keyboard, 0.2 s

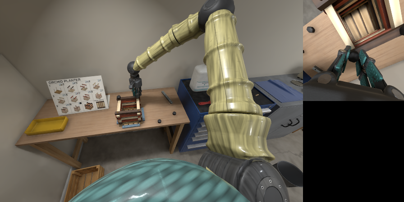R -117 598 655, 0 100 1, -80 -1 60, 26. Base. Head -27 46. Camera 781, 0 72 69, 100 0 0

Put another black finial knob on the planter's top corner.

> d1 r1 e24 x26
